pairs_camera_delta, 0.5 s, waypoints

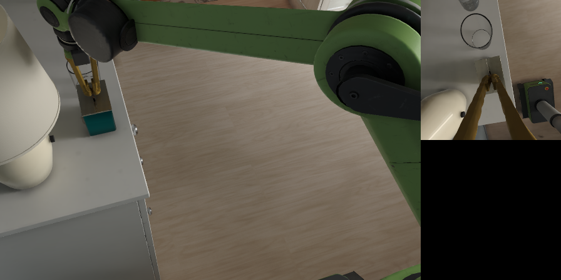R -283 -124 961, -7 50 87, 95 -23 21, 1. Camera 1722, 5 -56 -83

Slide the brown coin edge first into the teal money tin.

position x=+0 y=+2 z=+4 grip=-1
